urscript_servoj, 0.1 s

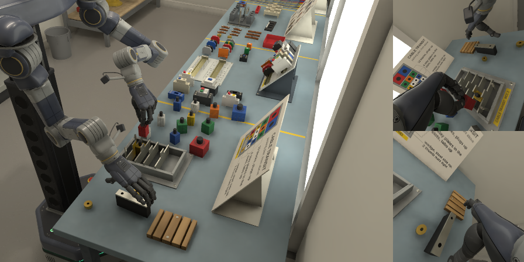R joints -15 16 38 107 -2 -83 -22, 480 -314 98, -1 -9 -100, 100 -10 0, 96, tips 15 -36 106, 21 130 107, 4 130 108, -12 131 105, -31 124 85. L joints 24 50 -84 116 26 -87 48, 388 -27 153, 1 0 -100, -86 51 0, 5, tips 15 -36 124, 24 -56 126, 6 -57 125, -10 -43 56, -22 -41 51. Torso joints 637. Base. Camera 877 -953 960, -22 74 -63, 95 32 5
servoj([-0.2693, 0.2790, 0.6696, 1.8597, -0.0362, -1.4422, -0.3787]) # right
rq_move(0) # right
set_thumb([0.015, -0.036, 0.106]) # right
set_index([0.021, 0.130, 0.107]) # right
set_middle([0.004, 0.130, 0.108]) # right
set_ring([-0.012, 0.131, 0.105]) # right
set_little([-0.031, 0.124, 0.085]) # right
servoj([0.4149, 0.8762, -1.4723, 2.0315, 0.4452, -1.5150, 0.8445]) # left
rq_move(241) # left
set_thumb([0.015, -0.036, 0.124]) # left
set_index([0.024, -0.056, 0.126]) # left
set_middle([0.006, -0.057, 0.125]) # left
set_ring([-0.010, -0.043, 0.056]) # left
set_little([-0.022, -0.041, 0.051]) # left
set_torso([0.637])
set_base([0.000, 0.000, 0.0000])

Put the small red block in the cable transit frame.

set_thumb([0.015, -0.036, 0.107]) # right
set_index([0.021, 0.129, 0.107]) # right
set_little([-0.031, 0.124, 0.084]) # right
servoj([0.4356, 0.8627, -1.4920, 2.0362, 0.4299, -1.4931, 0.8372]) # left
rq_move(255) # left
set_thumb([0.016, -0.046, 0.121]) # left
set_index([0.023, -0.050, 0.124]) # left
set_middle([0.006, -0.053, 0.123]) # left
set_little([-0.021, -0.041, 0.051]) # left
set_base([0.000, 0.000, -0.0002])
